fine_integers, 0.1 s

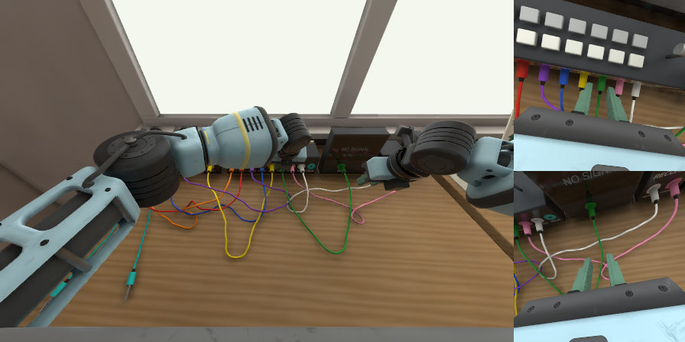R 514 -316 128, 42 0 -91, 0 -100 0, 26. L 626 -88 81, 41 -2 -91, -4 -100 0, 26. Base. Head 0 46. Camera 191 -1 502, 70 0 -72, 0 -100 0
51416,-31641,12759,-30657,60,-6797,2611,62593,-8826,8087,30602,-549,6540,2611,0,0,0,0,7978

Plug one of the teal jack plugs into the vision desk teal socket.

51402,-31593,12784,-30664,62,-6803,2611,60206,-6034,10587,30029,-3436,6412,3411,5,-1,-1,0,7967
